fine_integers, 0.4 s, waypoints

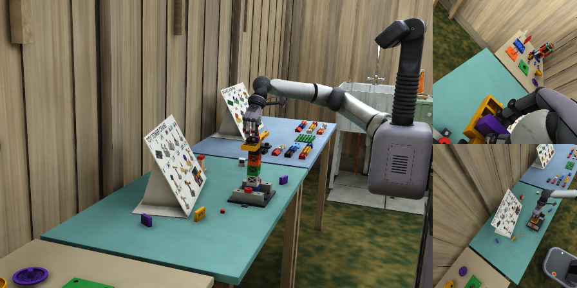R 533 -102 243, 0 3 -100, 13 99 3, 10, tips 13 26 105, 21 47 107, 6 49 105, -9 36 47. Base. Camera 111 1566 651, 31 -92 -25, -95 -32 4
53282,-10220,24309,-2003,-31308,-470,988,1279,2597,10482,2095,4749,10659,571,4940,10522,-872,3649,4679,0,0,0

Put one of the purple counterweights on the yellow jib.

53298,-10183,25937,-3613,-31156,-500,2086,1250,1939,10495,2049,5621,10606,568,5607,10528,-872,3603,4780,10,-14,-1
